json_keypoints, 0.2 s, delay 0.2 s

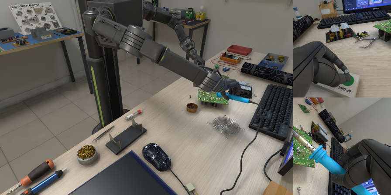R 704 -116 118, 39 26 -88, 30 87 39, 16, tips 13 23 105, 18 51 106, 3 51 105, -10 49 103, -23 47 92. L 497 185 52, 15 -52 -84, -98 -15 -8, 0, tips 13 -30 105, 13 -48 106, 6 -37 57, -8 -35 50, -18 -34 46. Base. Camera 689 -849 553, -39 72 -57, 88 48 -1
{"right": {"points": [656.6, -147.8, 224.2, 698.6, -132.0, 111.5, 709.2, -100.9, 125.5], "thumb": [13.2, 22.7, 104.9], "index": [17.9, 51.2, 105.7], "middle": [3.2, 50.9, 105.5], "ring": [-10.4, 49.4, 102.5], "little": [-22.8, 47.4, 91.8]}, "left": {"points": [478.5, 247.6, 152.4, 486.8, 183.5, 50.8, 506.5, 186.5, 52.4], "thumb": [12.8, -30.2, 104.6], "index": [13.2, -48.4, 106.0], "middle": [5.5, -36.8, 57.3], "ring": [-8.0, -34.5, 50.3], "little": [-18.0, -33.8, 45.9]}, "base": [0.0, 0.0, 0.000]}

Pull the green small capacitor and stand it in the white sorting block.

{"right": {"points": [656.3, -147.8, 224.6, 700.6, -125.4, 114.9, 706.7, -107.5, 122.9], "thumb": [12.3, 36.8, 100.7], "index": [16.9, 42.3, 102.8], "middle": [3.7, 48.5, 104.3], "ring": [-10.2, 47.5, 101.8], "little": [-22.7, 47.7, 91.7]}, "left": {"points": [477.9, 255.6, 138.0, 486.5, 183.9, 41.7, 506.0, 188.2, 42.3], "thumb": [12.9, -35.0, 103.4], "index": [14.4, -41.8, 104.2], "middle": [5.5, -36.8, 57.0], "ring": [-8.1, -33.7, 50.9], "little": [-17.8, -33.9, 45.9]}}
